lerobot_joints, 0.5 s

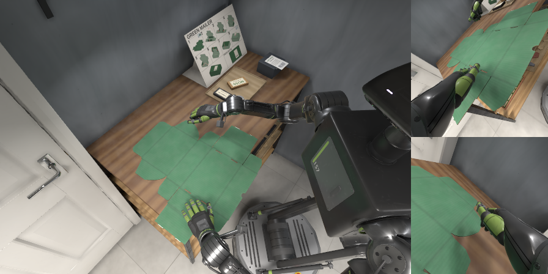R joints -5 37 10 121 16 -74 37, 444 -410 908, 20 -3 -98, 88 -44 19, 0, tips 59 98 79, 23 67 96, 5 68 101, -13 65 97, -31 60 85. L joints 33 26 -41 101 59 -72 -22, 445 43 875, -3 -6 -100, -39 92 -5, 28, tips 56 -104 74, 26 -140 101, 4 -153 102, -17 -145 97, -40 -123 85. Torso joints 465. Base. Camera 457 267 1770, -3 -58 -82, -100 4 0
{"right_j1.pos": -5.0, "right_j2.pos": 36.5, "right_j3.pos": 10.4, "right_j4.pos": 120.6, "right_j5.pos": 15.7, "right_j6.pos": -74.2, "right_j7.pos": 36.5, "right_grip.pos": 0, "right_thumb_x.pos": 58.8, "right_thumb_y.pos": 98.1, "right_thumb_z.pos": 78.6, "right_index_x.pos": 22.9, "right_index_y.pos": 67.4, "right_index_z.pos": 96.4, "right_middle_x.pos": 4.7, "right_middle_y.pos": 67.6, "right_middle_z.pos": 101.4, "right_ring_x.pos": -12.8, "right_ring_y.pos": 65.4, "right_ring_z.pos": 97.3, "right_little_x.pos": -30.6, "right_little_y.pos": 59.5, "right_little_z.pos": 84.6, "left_j1.pos": 33.0, "left_j2.pos": 26.2, "left_j3.pos": -41.2, "left_j4.pos": 101.4, "left_j5.pos": 59.3, "left_j6.pos": -71.8, "left_j7.pos": -21.6, "left_grip.pos": 29, "left_thumb_x.pos": 55.7, "left_thumb_y.pos": -103.7, "left_thumb_z.pos": 74.1, "left_index_x.pos": 26.3, "left_index_y.pos": -140.3, "left_index_z.pos": 100.9, "left_middle_x.pos": 4.1, "left_middle_y.pos": -153.0, "left_middle_z.pos": 101.8, "left_ring_x.pos": -17.4, "left_ring_y.pos": -145.3, "left_ring_z.pos": 97.2, "left_little_x.pos": -39.8, "left_little_y.pos": -122.5, "left_little_z.pos": 85.0, "t1.pos": 464.7, "forward.pos": 0.0, "left.pos": 0.0, "turn_left.pos": 0.0}

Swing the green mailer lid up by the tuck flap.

{"right_j1.pos": 15.6, "right_j2.pos": 34.3, "right_j3.pos": 2.0, "right_j4.pos": 100.0, "right_j5.pos": 16.7, "right_j6.pos": -66.6, "right_j7.pos": 33.3, "right_grip.pos": 0, "right_thumb_x.pos": 64.4, "right_thumb_y.pos": 95.6, "right_thumb_z.pos": 79.9, "right_index_x.pos": 22.9, "right_index_y.pos": 67.5, "right_index_z.pos": 97.7, "right_middle_x.pos": 4.7, "right_middle_y.pos": 69.6, "right_middle_z.pos": 103.5, "right_ring_x.pos": -12.8, "right_ring_y.pos": 64.6, "right_ring_z.pos": 98.5, "right_little_x.pos": -30.6, "right_little_y.pos": 58.6, "right_little_z.pos": 84.4, "left_j1.pos": 17.6, "left_j2.pos": 37.3, "left_j3.pos": -41.0, "left_j4.pos": 120.9, "left_j5.pos": 62.6, "left_j6.pos": -64.6, "left_j7.pos": -28.2, "left_grip.pos": 29, "left_thumb_x.pos": 55.7, "left_thumb_y.pos": -103.7, "left_thumb_z.pos": 74.0, "left_index_x.pos": 26.6, "left_index_y.pos": -143.1, "left_index_z.pos": 97.3, "left_middle_x.pos": 4.6, "left_middle_y.pos": -153.4, "left_middle_z.pos": 101.8, "left_ring_x.pos": -17.4, "left_ring_y.pos": -145.3, "left_ring_z.pos": 97.1, "left_little_x.pos": -39.9, "left_little_y.pos": -122.5, "left_little_z.pos": 84.9, "t1.pos": 464.8, "forward.pos": -0.2, "left.pos": -0.1, "turn_left.pos": 0.0}
